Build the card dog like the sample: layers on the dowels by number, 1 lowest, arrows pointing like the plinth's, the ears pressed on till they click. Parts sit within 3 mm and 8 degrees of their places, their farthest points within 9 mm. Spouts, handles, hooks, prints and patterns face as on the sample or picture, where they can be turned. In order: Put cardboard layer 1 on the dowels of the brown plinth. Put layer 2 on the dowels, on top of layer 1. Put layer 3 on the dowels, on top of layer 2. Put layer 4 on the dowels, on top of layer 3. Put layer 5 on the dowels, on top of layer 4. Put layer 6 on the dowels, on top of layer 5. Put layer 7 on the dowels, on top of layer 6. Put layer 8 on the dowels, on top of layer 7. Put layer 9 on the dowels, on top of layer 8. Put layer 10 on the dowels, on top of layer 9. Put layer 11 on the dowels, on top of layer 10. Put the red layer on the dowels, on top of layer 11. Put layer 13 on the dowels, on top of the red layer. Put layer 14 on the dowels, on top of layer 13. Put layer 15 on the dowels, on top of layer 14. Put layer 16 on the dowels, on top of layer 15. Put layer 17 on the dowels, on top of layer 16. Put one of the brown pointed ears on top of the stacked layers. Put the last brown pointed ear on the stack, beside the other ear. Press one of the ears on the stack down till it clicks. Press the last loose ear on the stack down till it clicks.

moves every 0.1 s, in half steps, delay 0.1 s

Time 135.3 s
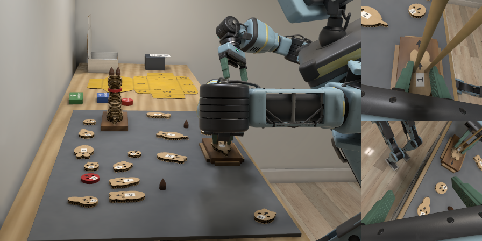C518 R550595647515577438433461436110e617572699 L534625580504572570600500494031e522568468

R435490439497514470500e410478473
R443490441501514469500e417474471
R448488445502512471500e424470467
R454492451506512475500e436474468
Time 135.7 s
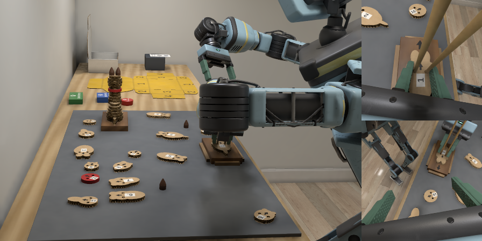C518 R537593634526571434420478445110e597568693 L534625580504571570600500495031e522567468

R459486456508512480500e443468466
R466494461510512482500e452474471
R470490468508510486500e464472473 Le499500502
R478498477507508490500e475482480
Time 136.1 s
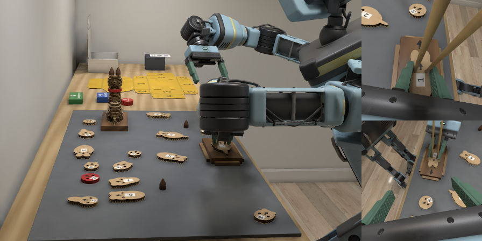C518 R528590624531570436413494451110e584562686 L534625580504572570600500495031e522567468

R486496483504506493500e482484484
R493498489
R497500497501502498500
hold
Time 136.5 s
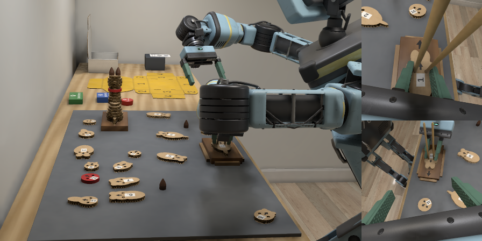C518 R526589621532571437411500454110e580558682 L534625580504572570600500495031e522568468

hold
hold
L500500500498500499533
R496502499502498501500 L501494498
R485510495504494501500 L499484489
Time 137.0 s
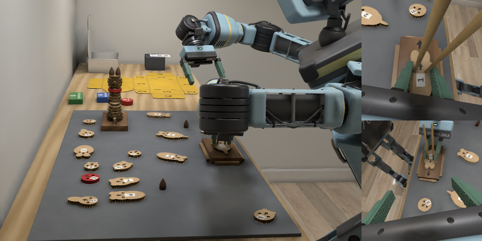C518 R526589621532571437411500454110e580558682 L534625580504572569600500495041e522568468

R472522489507486504469 L490476476500498500500
R455546484516470511500 L465476462498488499500
R439568480524452518500 L434478455496476501500e520476456
R427582478528442525500 L400484457496464501500
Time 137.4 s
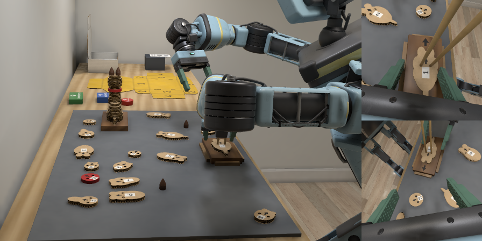C518 R518596619538577449420500440086e572559675 L529621574500573569600500501064e524565463

R420586476527440529500 L377494463494454500540
R420586476524442532500 L368502473492448498540
R425576478520446531500 L363500482492444498539e492492520
R450562485514462523500 L366502489494442498500e487488538
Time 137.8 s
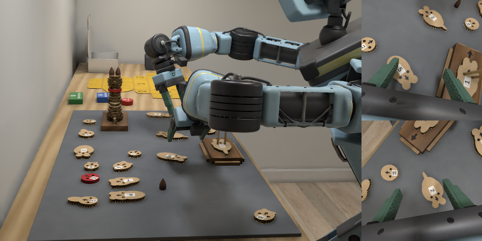C518 R501614614535592481453500412079e555561654 L503620567478576561594500535092e526563458

R478548491507480512500 L368500496494440498500e480488552
R492526498502494507500e499504498 L370498503495438496500e478496566
L373498506497436497500e477502577
R498498501 L374494508498436499500e480498588
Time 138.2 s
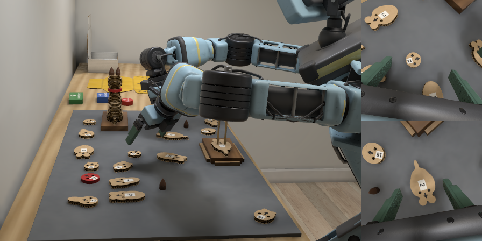C518 R497622612529595490465501406079e552565646 L474619565456579542569500572110e523562468

L381498506498438501500e482506595
L386494510499440504500e488508601
L395500508501442504500e496510605
L408498508501450504500e502514605
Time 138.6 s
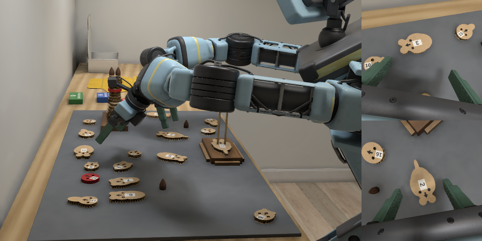C518 R497622612529595490465501406079e552565646 L449619566442579518530500596110e519563488

L427512505499460504500
L452516506501474504500
L474520505501488504500
L489516501499496502500
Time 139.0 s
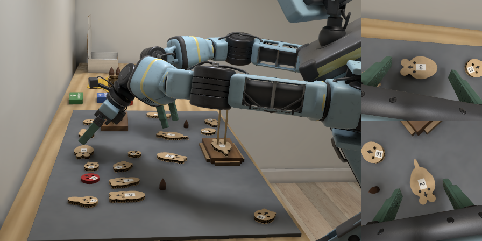C518 R497623612529595490465501406079e552564646 L435621567437578502504500600110e520567508

L498506501
hold
hold
hold
R502516499
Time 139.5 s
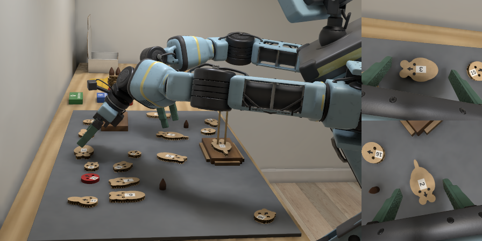C518 R497623612529595490465501406079e552564646 L434623567437578501503501600110e520569510

R504532499
R506540500
R505536497
R505530497
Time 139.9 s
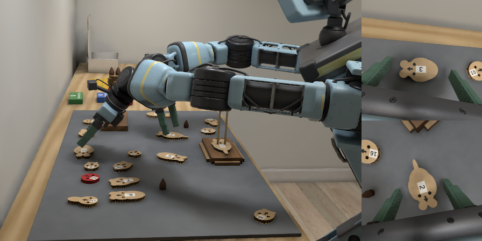C518 R498629612529595490465501406079e552567647 L434623567437578501503501600110e520569510

R502520499
R502510501
hold
hold
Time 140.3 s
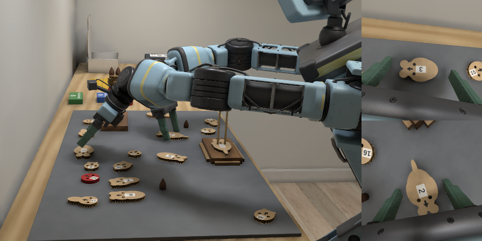C518 R498633612529595490465501406079e552569648 L434623567437578501503501600110e520569510

R500500500500500500468
hold
hold
hold
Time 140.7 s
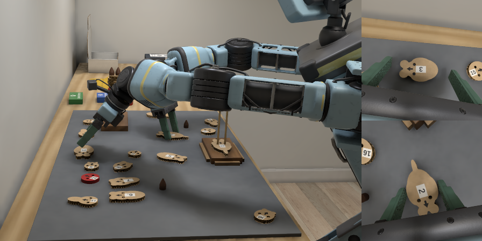C518 R498633612529595490465501406057e552569648 L434623567437578501503501600110e520569510

hold
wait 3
R501482498500502500500
R503462497500506500500
R512436487500522500500
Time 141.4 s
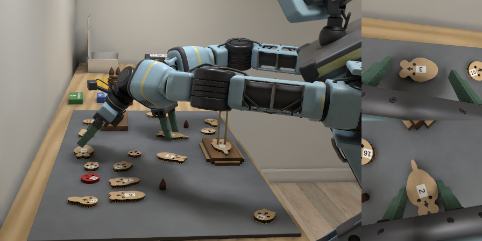C518 R498632611529595490465501406056e552569648 L434623567437578501503501600110e520569510

R521416477500542500500
R529400467500556500500
R534396462500566500500e532434539
R539396460498570499500
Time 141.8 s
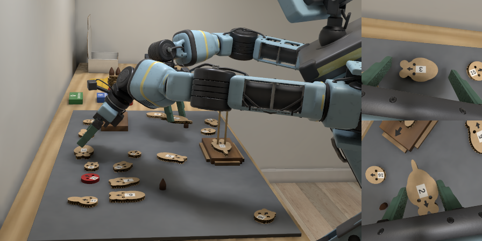C518 R502614607525595483440501420056e556560654 L434623567437578502503501600110e520569510

R542398458498570499500
R548406458499570498500
R555414456499568498500
R559436457498560499500e540442518
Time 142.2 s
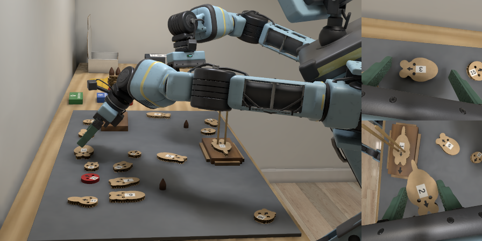C518 R511593598512595472408500460056e564546662 L434623567437578502503501600110e520569510

R556458458498548499500
R544484465499530498500
R529502473501512498500
R513506485500504500500
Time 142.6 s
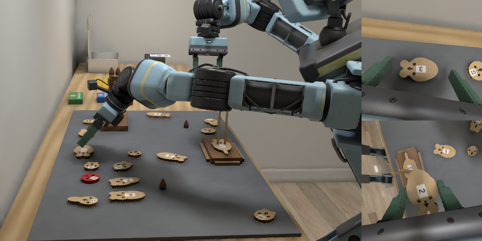C518 R523583589502595469400500495056e571536665 L434622567437578501503501600110e520569510

hold
hold
hold
R510502488
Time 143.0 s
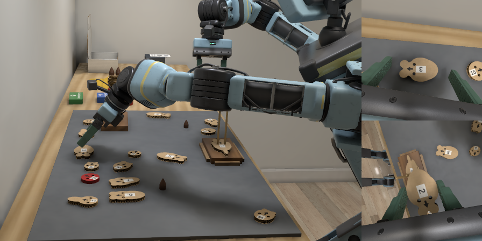C518 R525584587501595469400500497056e571536664 L434623567437578501503501600110e520569510

R522504475
R532504464
R538504457
R534504462
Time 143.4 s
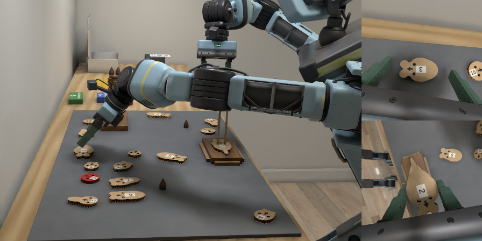C518 R529584582501595469400500497056e571535663 L434623567437578501503501600110e520569510

R525504472e498488487
R516506482e499490489
R510508488
R506508493
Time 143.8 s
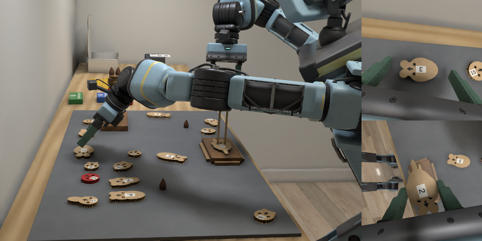C518 R535585576501595470400500497056e570532660 L434623567437578501503501600110e520569510

R502510499
R500514500
R499514502
R500510500
